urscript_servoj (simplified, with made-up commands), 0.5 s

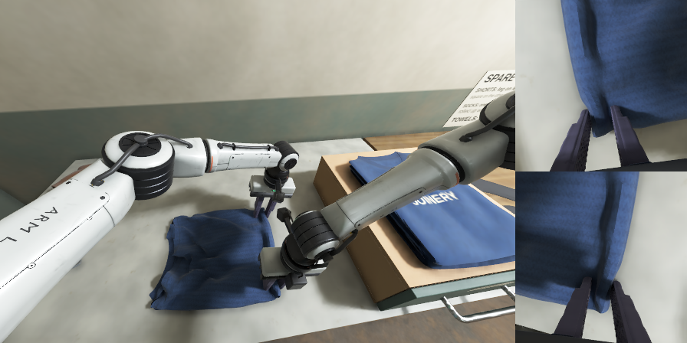R joints 101 21 -128 127 -105 46 101, 281 -42 817, -3 20 -98, 12 -97 -20, 28. L joints 87 -9 -112 55 96 -82 -110, 494 -14 818, -3 21 -98, -12 97 21, 29. Torso joints 367. Base. Head 0 43. Camera 152 0 1341, 73 0 -68, 0 -100 0
right: servoj([1.7681, 0.3701, -2.2283, 2.2236, -1.8286, 0.7961, 1.7570])
right: rq_move(199)
left: servoj([1.5170, -0.1486, -1.9567, 0.9659, 1.6761, -1.4271, -1.9117])
left: rq_move(196)
set_torso([0.367])
set_base([0.000, 0.000, 0.0000])
set_head([-0.0008, 0.7519])

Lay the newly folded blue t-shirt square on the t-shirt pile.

right: servoj([1.7574, 0.3538, -2.2176, 2.2149, -1.8374, 0.7985, 1.7732])
right: rq_move(222)
left: servoj([1.5211, -0.1216, -1.9591, 1.0060, 1.6681, -1.4191, -1.8982])
left: rq_move(222)
set_head([-0.0031, 0.7516])
